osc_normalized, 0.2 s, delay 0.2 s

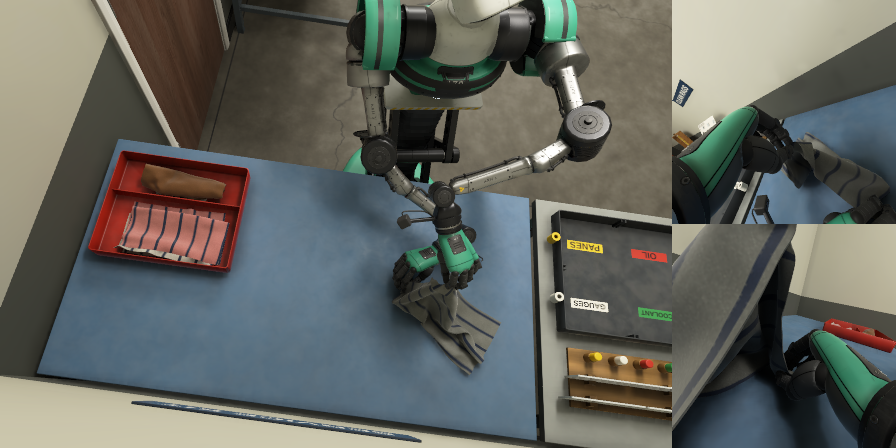R 552 -100 842, 57 -39 -73, 8 -85 51, 0, tips 16 43 121, 21 57 124, 4 59 124, -13 58 122, -28 60 109. L 577 -38 1032, 33 11 -94, -89 -30 -35, 0, tips 18 -45 122, 22 -57 125, 4 -57 124, -13 -52 122, -28 -55 109. Base. Camera 824 -394 2083, -35 8 -93, 5 100 7

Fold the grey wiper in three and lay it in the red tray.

[0.003, -0.001, 0.000, -0.005, 0.008, 0.003, 1.00, 0.000, 0.000, 0.000, 0.001, -0.008, -0.004, 0.000, -0.008, -0.002, 0.000, -0.011, 0.000, 0.003, -0.013, 0.000, 0.000, 0.000, 0.000, 0.000, 0.000, 0.000, 1.00, 0.000, 0.000, 0.000, 0.000, 0.000, 0.000, 0.000, 0.000, 0.000, 0.000, 0.000, 0.000, 0.000, 0.000, 0.000, 0.000, 0.000, 0.000]
